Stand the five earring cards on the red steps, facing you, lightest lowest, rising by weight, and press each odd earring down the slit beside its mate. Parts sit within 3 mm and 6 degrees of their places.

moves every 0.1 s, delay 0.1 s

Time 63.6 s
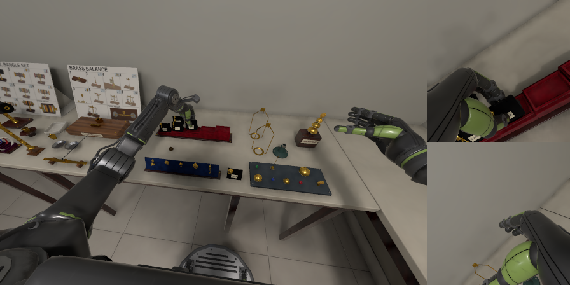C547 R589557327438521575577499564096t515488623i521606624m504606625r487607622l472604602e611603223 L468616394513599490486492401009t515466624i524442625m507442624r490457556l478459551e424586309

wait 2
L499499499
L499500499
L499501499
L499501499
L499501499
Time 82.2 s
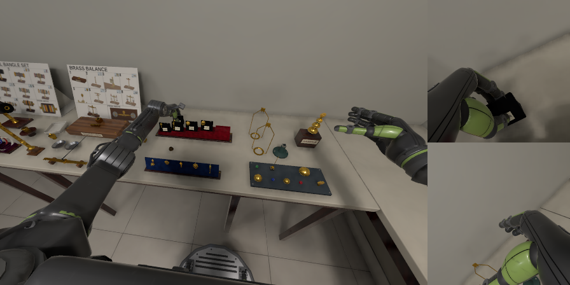C547 R589556327438521575577499564096t515488623i521606624m504606625r487607622l472604602e611603223 L444628420513597520506519402009t515467624i524444625m506443625r490460559l479461554e425582311

L499468499
L499455499r500499498l500499499
L500448498
L502445497e493478506
L510450493500501500500r499498499l500499499
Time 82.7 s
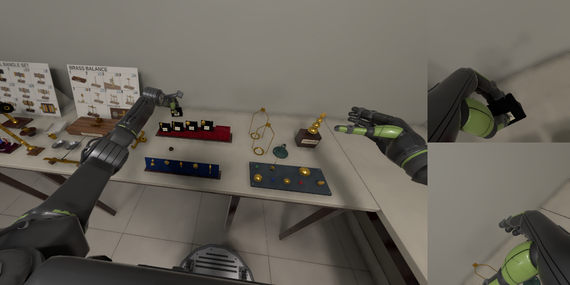C547 R589556327438521575577499564096t515488623i521606624m504606625r487607622l472604602e611603223 L445611419514597520506519402009t515467624i524444625m506443625r490458556l478459552e421577312

L525460486499503501500
L537475480499503501500
L544488477499504500500
L547497475498504500500
L549499475498504500500
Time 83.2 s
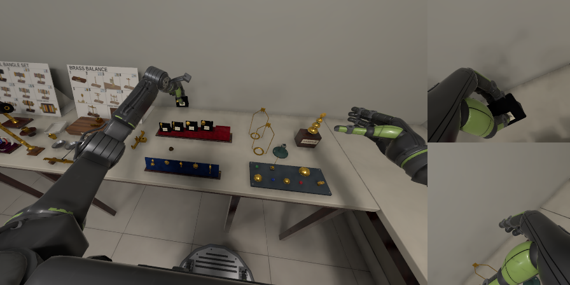C547 R589556327438521575577499564096t515488623i521606624m504606625r487607622l472604602e611603223 L459594412514597519502518402008t515467624i524444625m506443625r490457556l478458551e421574314

L548499476499504500500
L549499475499505499500e516505502
L548499475499505499500e517502503
L547499476499504500500
L546502476498504500500
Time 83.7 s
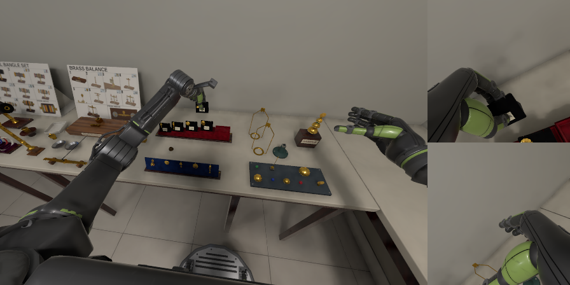C547 R589557327438521575577499564096t515488623i521606624m504606625r487607622l472604602e610603223 L486594400515598515494516402008t515467624i524444625m506443625r490457556l478458551e428577314

L543506478498504500500
L535512482499504499500
L523520488
L512524492
L504521496
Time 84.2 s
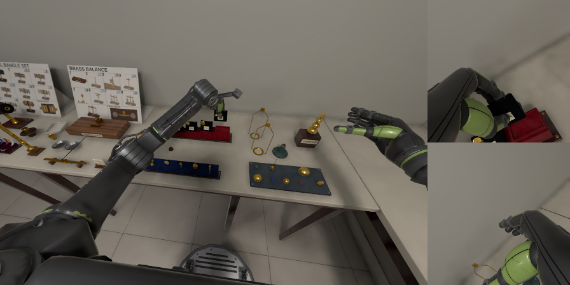C547 R589557327438521575577499564096t515488623i521606624m504606625r487607622l472604602e610603223 L506600390516598512488514402008t515467624i524444625m506443625r490457556l478458551e438581314

L500514499
L499506499
hold
L499499499
hold
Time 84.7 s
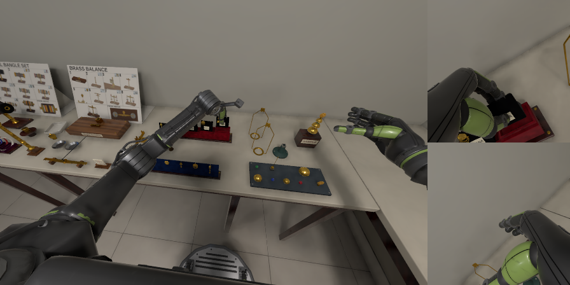C547 R589557327438521575577499564096t515488623i521606624m504606625r487607622l472604602e610603223 L508606389517598512488514402008t515467624i524444625m506443625r490457556l478458551e439585312

L500501499500499501500
L500505498500498502500
L500508498500498501500
L500509499
L500508499
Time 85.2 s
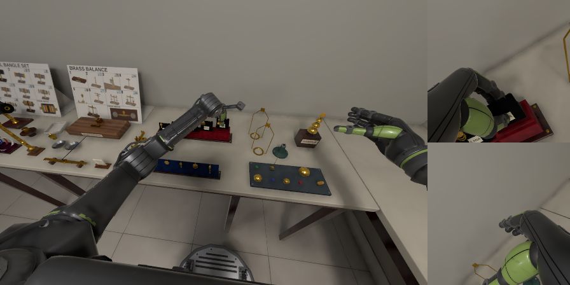C547 R589557327438521575577499564096t515488623i521606624m504606625r487607622l472604602e610603223 L508609389515598512490514401008t515467624i524444625m506443625r490457556l478458551e440586312

L499507499
L499505499
hold
L499500499
hold
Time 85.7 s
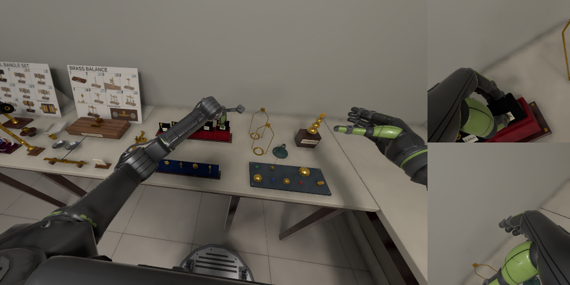C547 R589557327438521575577499564096t515488623i521606624m504606625r487607622l472604602e610603223 L508612389515598513490514401009t515467624i524444625m506443625r490457556l478458551e440587311

hold
Lt501494498i499502499m500503498
Lt500501500i500501500m500501500
Lt500502500i500498500m500498500
Lt500504500i500496500m500496500
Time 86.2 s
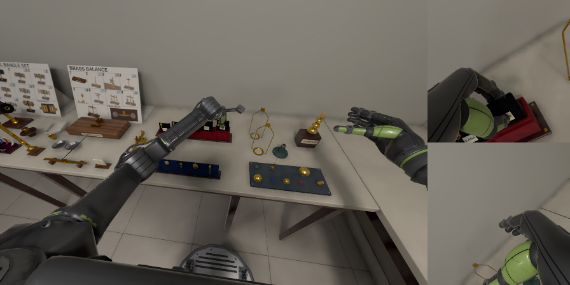C547 R589557328438521575577499564096t515488623i521606624m504606625r487607622l472604602e610603223 L508612389515598512490514401011t515468624i524443626m507442626r490457556l478458551e440587311

Lt500510500i501488500m500488500r500501502l500501501
Li500489500m500489500r501504504l501503503
L499498499500500500500t500504500i500493500m500494500r500501505l500501504
Li499498500r500501503l501501503
Lr500499504l500499504
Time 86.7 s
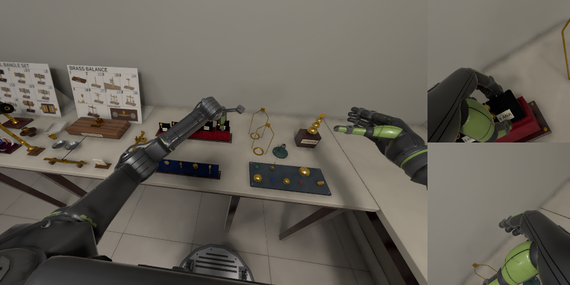C547 R589557327438521575577499564096t515488623i521606624m504606625r487607622l472604602e610603223 L508613388515598512490514401031t515477624i524431625m507431626r490459560l478460554e440587311

Lt500499500r500500504l501501504
Ll501501504
Lr500500502
Ll500500501
L499498500r500501501
L500497501r500501501
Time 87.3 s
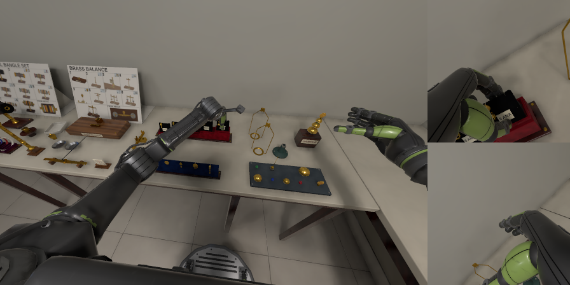C547 R589557327438521575577499564096t515488623i521606624m504606625r487607622l472604602e610603223 L508612388515598512490514401030t515475624i524431626m507431625r490459565l479461559e441587311

hold
hold
hold
Lt500495500i500505500m500505500
hold
Li500506500m500506500
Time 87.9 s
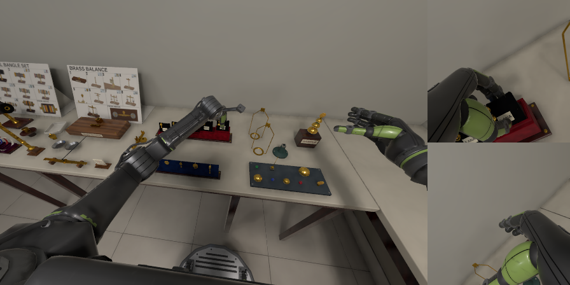C547 R589557327438521575577499564096t515488623i521606624m504606625r487607622l472604602e610603223 L509612389515598512490514401025t515473624i524433626m507433626r490460566l479461560e441587312

Lt500496500i500506500m500506500
Lt500496500i500506500m500506500
L499498499t500496500i500506500m500506500
Lt500496500i500506500m500506500
Lt500496500i500506500m500501500
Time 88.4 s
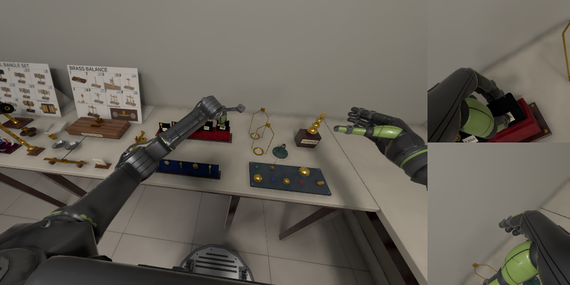C547 R589557327438521575577499564096t515488623i521606624m504606625r487607622l472604602e610603223 L509612389515598512490514401010t515467624i524442626m507442626r490460566l479461560e441587312

Lt500499499i500502499m500502499
L499500499t500494498i499503498m499503498r500500499l500500499
Lt501489497i499504498m499505498r500500497l501500497
Lt501487496i499505498m499506497
Lr500500497l501499497
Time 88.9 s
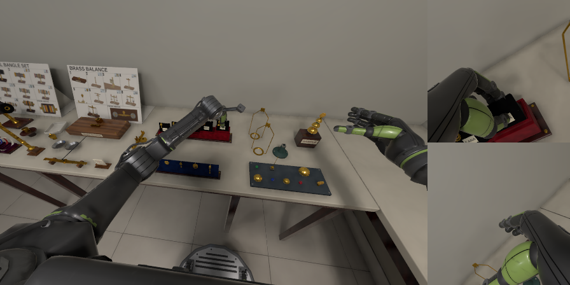C547 R589557328438521575577499564096t515488623i521606624m504606625r487607622l472604602e610603223 L509612389515598512490514401007t515466624i524444625m506444625r490460564l479461558e441587312

Li499506498r500500497
Lt501489497l500500498
Lr500500497l500500498
hold
L499497499m500506498r500499497l500499498
L498492498
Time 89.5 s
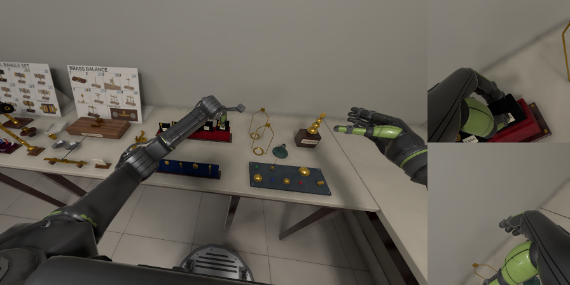C547 R589557328438521575577499564096t515488623i521606624m504606625r487607622l472604602e610603223 L509612389515598512490514401007t515466624i524445625m506444625r490460559l479460554e441587312

L498489498e498493504
L497488498i498505498r499499499l500499498
L498491498
hold
Lr500499499
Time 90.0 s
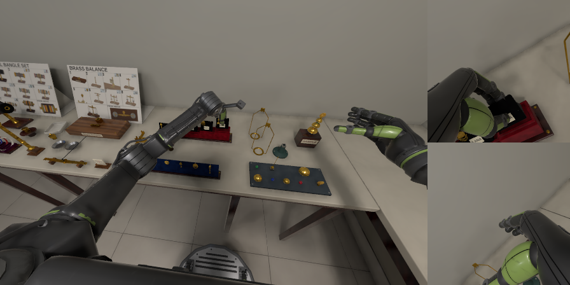C547 R589557327438521575577499564096t515488623i521606624m504606625r487607622l472604602e610603223 L508608389515598512490514401006t515466624i523445625m506445625r490458557l478458551e440584313

hold
hold
L499500501499501501500
L499501502497501501500
L500502502497501501500
L500503501498501500500
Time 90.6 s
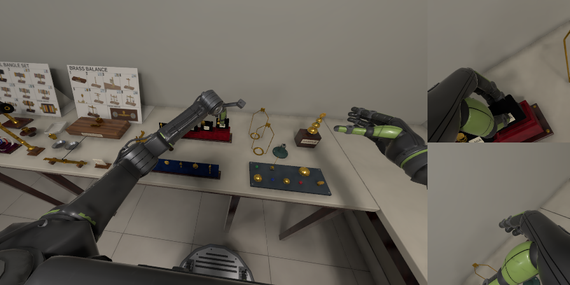C547 R589557327438521575577499564096t515488623i521606624m504606625r487607622l472604602e610603223 L508608389514599509489511401006t515466624i523445625m506445625r490458556l478458551e441583313

L499505500499501500500
L498506499
hold
hold
L499499500
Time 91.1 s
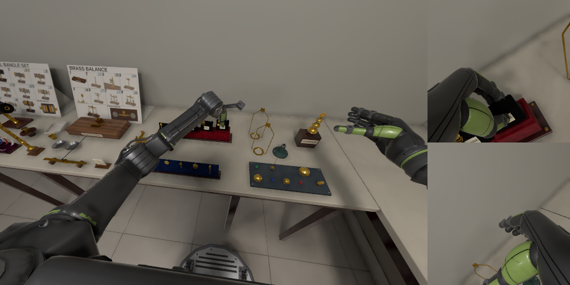C547 R589557327438521575577499564096t515488623i521606624m504606625r487607622l472604602e610603223 L508611389513599508488509401006t515466624i523445625m506445625r490458556l478458551e442584313

hold
L499499499
hold
L499500499
L499502499
L499503499
